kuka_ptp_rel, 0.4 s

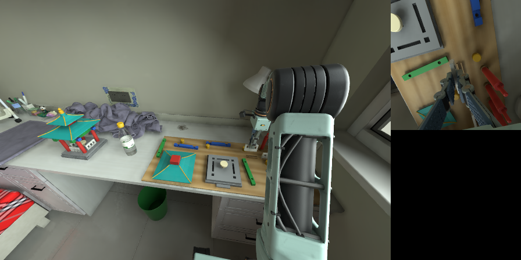R joints -5 31 -18 85 9 68 76, 558 -73 113, -3 -1 -100, 100 0 -3, 7. Torso joints 218. Base. Camera 6 148 589, 79 12 -59, 15 -99 0

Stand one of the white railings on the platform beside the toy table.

PTP_REL {A1 -9.75, A2 -0.61, A3 0.68, A4 0.14, A5 -3.08, A6 6.41, A7 11.31}
GRIP(0.0)
